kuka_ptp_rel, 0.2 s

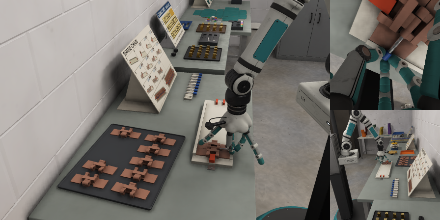R joints -6 20 131 1 30 134, 439 44 31, -2 1 -100, -63 -77 1, 9, tips 0 -12 147, 106 -34 135, 8 11 147, -7 9 147, -107 -35 134. Torso joints 712. Base. Camera 764 912 703, -9 -86 -50, -99 11 -2

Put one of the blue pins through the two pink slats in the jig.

PTP_REL {A1 0.06, A2 0.19, A3 -0.30, A4 -1.56, A5 -1.49, A6 1.31}
GRIP(0.0)
SET_little({little_x 0.0, little_y 1.0, little_z 1.0})
